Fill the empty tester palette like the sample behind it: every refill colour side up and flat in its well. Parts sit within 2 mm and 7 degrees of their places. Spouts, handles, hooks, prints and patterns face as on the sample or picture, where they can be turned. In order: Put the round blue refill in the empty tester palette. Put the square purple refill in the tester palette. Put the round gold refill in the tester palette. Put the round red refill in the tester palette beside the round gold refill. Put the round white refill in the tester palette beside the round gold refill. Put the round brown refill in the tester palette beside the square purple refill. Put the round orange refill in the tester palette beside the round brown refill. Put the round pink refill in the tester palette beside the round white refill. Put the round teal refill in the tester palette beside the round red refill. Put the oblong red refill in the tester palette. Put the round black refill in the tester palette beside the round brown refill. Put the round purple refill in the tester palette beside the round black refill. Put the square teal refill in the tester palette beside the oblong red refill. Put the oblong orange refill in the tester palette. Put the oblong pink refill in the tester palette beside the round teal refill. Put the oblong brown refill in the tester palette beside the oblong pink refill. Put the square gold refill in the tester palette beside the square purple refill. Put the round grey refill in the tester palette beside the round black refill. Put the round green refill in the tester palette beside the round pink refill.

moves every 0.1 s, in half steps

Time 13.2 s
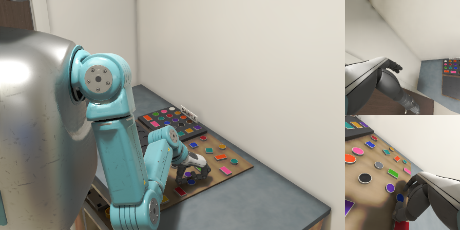C530 R519703492500600500594500534021t517522606i517572607m506544574e481656411 L419557547500600500490500401096t515512623i521394624m504394625e358550511

R500510500
R500510500e513498498
R500510500e515496499
R500512500e509498500
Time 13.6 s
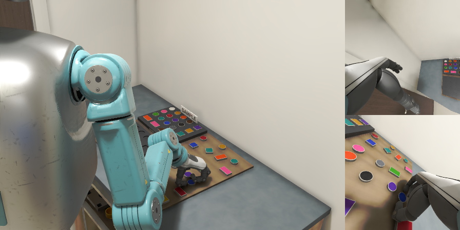C530 R519705492500600500594500534021t517522606i517572607m506544574e483655411 L419557547500600500490500401096t515512623i521394624m504394625e358551511

R500512500
R500500500i500501501 L500500500
hold
R500500500t500499500
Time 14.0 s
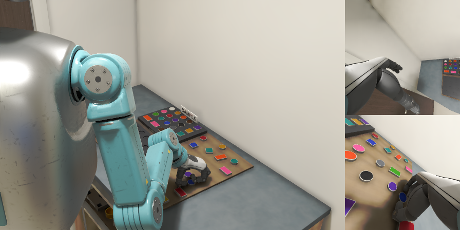C530 R519705492500600500594500534021t516522606i517572607m506544574e483655411 L419557547500600500490500401096t515512623i521394624m504394625e358550511

hold
Ri499501501
hold
Rt501503501i500498501
R499498498t500502500i500498500
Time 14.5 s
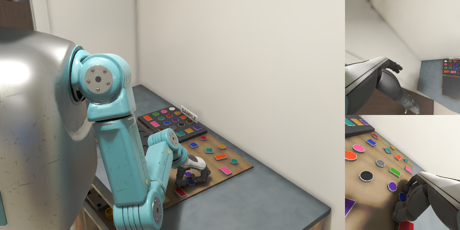C530 R519705492500600500594500534021t517521606i517572608m506544574e483655411 L419557547500600500490500401096t515512623i521394624m504394625e358550511

R497496499t500508498i501493497m500500498
R497494499t501513496i502488495m500500497
Rt501513496i502488495m500500497
Rt500496501i499504503m500500502
